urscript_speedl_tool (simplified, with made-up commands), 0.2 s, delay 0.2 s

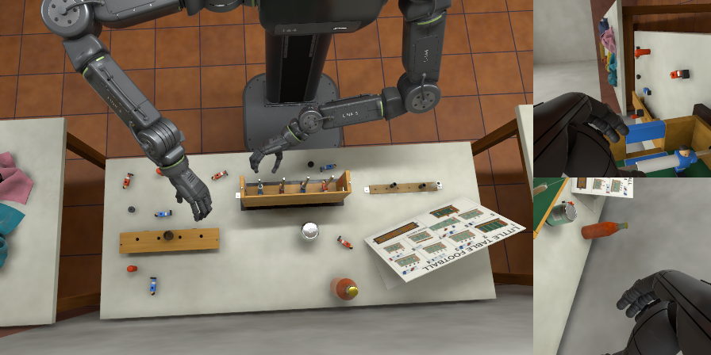R -187 959 138, -26 82 -51, 89 -1 -46, 51, tips 12 8 104, 18 71 105, 3 71 105, -10 71 103, -23 73 92. L -9 1150 277, -18 62 -76, 98 14 -11, 41, tips 13 -13 104, 18 -66 105, 3 -67 105, -11 -65 102, -23 -69 92. Base. Camera 1946, 0 98 21, 100 0 0

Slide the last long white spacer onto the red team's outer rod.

right: speedl(in_tool([0.000, 0.000, 0.000, 0.00, 0.00, 0.00]), a=5)
right: rq_move(94)
right: set_thumb([0.000, 0.000, 0.000])
right: set_index([0.000, 0.000, 0.000])
right: set_middle([0.000, 0.000, 0.000])
right: set_ring([0.000, 0.000, 0.000])
right: set_little([0.000, 0.000, 0.000])
left: speedl(in_tool([0.042, 0.228, -0.054, -0.10, 0.10, -0.11]), a=5)
left: rq_move(121)
left: set_thumb([0.000, 0.000, 0.000])
left: set_index([0.000, 0.000, 0.000])
left: set_middle([0.000, 0.000, 0.000])
left: set_ring([0.000, 0.000, 0.000])
left: set_little([-0.003, 0.005, 0.002])
set_base([0.000, 0.000, 0.00])
